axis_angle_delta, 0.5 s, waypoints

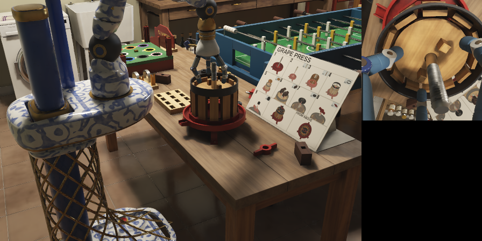R 402 -123 214, 2 1 -100, 100 -5 2, 95, tips 0 -37 147, 56 32 147, -56 32 146. Base. Camera -315 -1265 707, 41 79 -45, 88 -48 -4

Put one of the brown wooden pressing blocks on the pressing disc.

position: 4.7 9.8 1.7; rotation: -0.04 0.10 0.99 6.7; gripper: 7.9; thumb: 0.0 -0.2 -0.2; index: -1.5 -0.9 -0.1; middle: 1.5 -0.9 -0.1
base: 0.0 0.0 0.0
